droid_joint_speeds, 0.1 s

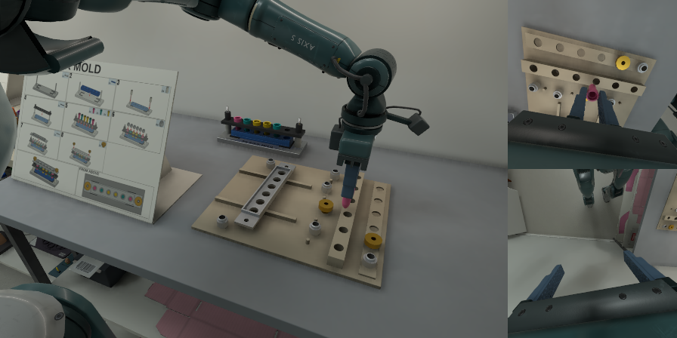R joints -39 137 81 112 -46 101 -110, 317 -154 492, 0 0 -100, 0 100 0, 110. L joints 55 79 -78 101 -101 70 5, 383 434 88, 0 0 -100, -33 -94 0, 21. Torso joints 491. Base. Camera 246 -42 425, -7 84 -54, 100 8 0

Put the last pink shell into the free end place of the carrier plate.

[-0.01, -0.01, -0.01, -0.01, -0.01, 0.00, -0.02, 0.00, -0.11, 0.49, 0.03, -0.07, 0.29, -0.17, -0.57, 0.86, 0.000, 0.000, 0.000, 0.00]
